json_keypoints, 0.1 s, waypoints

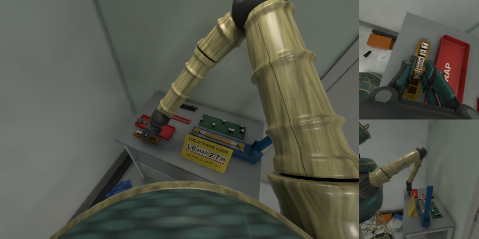R 606 168 54, 22 45 -86, 90 -44 0, 24. Base. Head -2 49. Camera 128 -3 731, 65 -3 -76, -4 -100 0
{"arm": {"points": [579.8, 113.9, 158.0, 586.9, 177.6, 54.2, 626.0, 158.4, 54.2]}, "base": [0.0, 0.0, 0.000], "head": [-0.040, 0.861]}

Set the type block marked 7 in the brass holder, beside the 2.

{"arm": {"points": [580.2, 90.5, 193.7, 587.9, 153.5, 89.5, 626.8, 133.8, 89.6]}, "base": [-0.1, 0.0, 0.001], "head": [-0.038, 0.860]}
